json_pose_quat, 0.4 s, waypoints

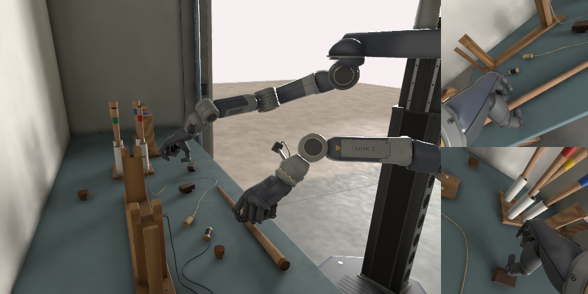R 590 -561 37, 1 -7 -100, 64 -77 6, 26, tips 16 19 106, 17 75 108, 6 43 75, -10 40 66, -22 39 60. L 636 -105 26, 6 -11 -99, -94 31 -9, 26, tips 16 -18 107, 16 -75 107, 6 -44 75, -10 -40 66, -21 -39 60. Base. Camera 1102 330 449, -60 -73 -33, -77 64 0
{"right": {"position": [0.590, -0.561, 0.037], "rotation": [0.034, 0.940, 0.339, -0.008], "gripper": 0.026, "thumb": [0.016, 0.019, 0.106], "index": [0.017, 0.075, 0.108], "middle": [0.006, 0.043, 0.075], "ring": [-0.010, 0.040, 0.066], "little": [-0.022, 0.039, 0.060]}, "left": {"position": [0.636, -0.105, 0.026], "rotation": [0.007, 0.582, -0.811, 0.062], "gripper": 0.026, "thumb": [0.016, -0.018, 0.107], "index": [0.016, -0.075, 0.107], "middle": [0.006, -0.044, 0.075], "ring": [-0.010, -0.040, 0.066], "little": [-0.021, -0.039, 0.060]}, "base": [0.000, 0.000, 0.000]}

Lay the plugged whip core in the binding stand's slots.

{"right": {"position": [0.541, -0.522, 0.037], "rotation": [0.033, 0.933, 0.357, -0.011], "thumb": [0.016, 0.018, 0.106], "index": [0.017, 0.076, 0.107], "ring": [-0.010, 0.040, 0.065], "little": [-0.021, 0.039, 0.059]}, "left": {"thumb": [0.016, -0.018, 0.106], "index": [0.016, -0.075, 0.108], "ring": [-0.010, -0.040, 0.065]}}
